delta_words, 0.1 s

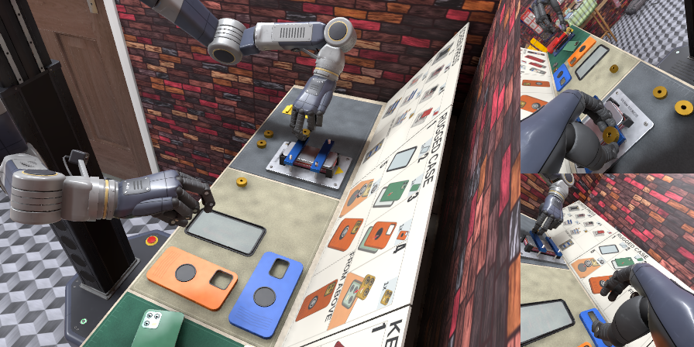R -132 493 469, 51 85 15, 81 -53 24, 37, tips 15 20 125, 24 73 125, 6 73 125, -10 40 66, -21 39 59. L 93 567 809, 0 100 1, 60 0 80, 20, tips 13 -28 124, 24 -63 125, 7 -64 125, -10 -43 56, -22 -41 51. Base. Camera 635, -2 66 75, 100 3 0

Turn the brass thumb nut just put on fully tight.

R right 0 close 1t500500500r500501500l500500500 L right 0 ccw 27 open 5t501503500i500496500m500497500r500500500l501501501 B500500500
